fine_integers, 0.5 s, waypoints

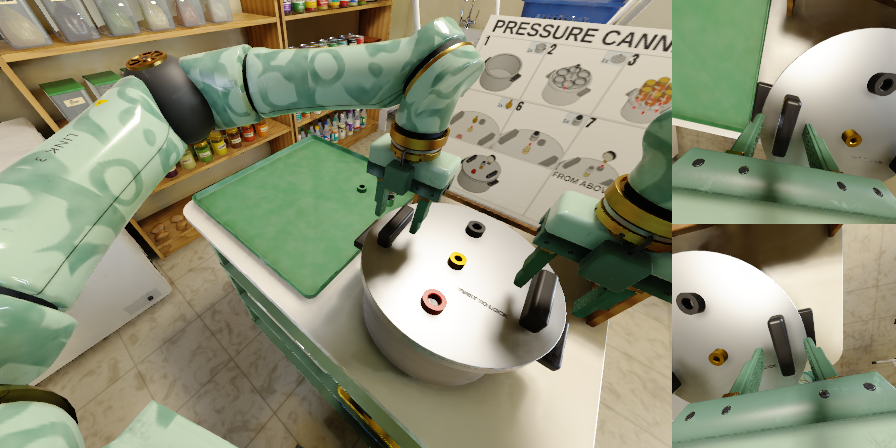R 426 -168 195, 2 0 -100, -31 -95 -1, 54. L 499 37 188, -1 0 -100, -31 -95 0, 54. Base. Head 21 46. Camera 185 28 475, 65 24 -72, 35 -94 0
42602,-16783,19458,-30985,4960,-356,5384,49881,3681,18765,-30984,4977,112,5381,0,0,0,3578,7989

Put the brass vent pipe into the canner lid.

40574,-24018,21975,-31357,695,-310,5384,49751,3640,23209,-30981,5015,108,5381,1,-26,1,3574,7993
